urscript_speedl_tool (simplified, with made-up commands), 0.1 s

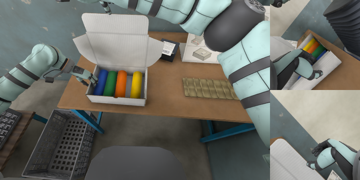R -83 174 433, 4 90 42, 8 -43 90, 26, tips 13 20 105, 17 59 106, 3 59 105. L -220 466 319, 7 100 0, -100 7 4, 21, tips 13 -22 104, 18 -56 106, 3 -56 106. Base. Head 2 50. Camera 1335, 0 85 52, 100 0 0

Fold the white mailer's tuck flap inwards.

right: speedl(in_tool([0.001, -0.051, 0.100, 0.00, 0.00, 0.00]), a=5)
right: rq_move(205)
right: set_thumb([-0.001, 0.032, 0.000])
right: set_index([0.000, -0.031, 0.000])
right: set_middle([0.000, -0.026, 0.000])
left: speedl(in_tool([0.000, 0.000, 0.000, 0.00, 0.00, 0.00]), a=5)
left: rq_move(221)
left: set_thumb([-0.001, -0.030, 0.000])
left: set_index([0.000, 0.030, 0.000])
left: set_middle([0.000, 0.030, 0.000])
set_base([0.000, 0.000, 0.00])
set_head([0.00, 0.00])
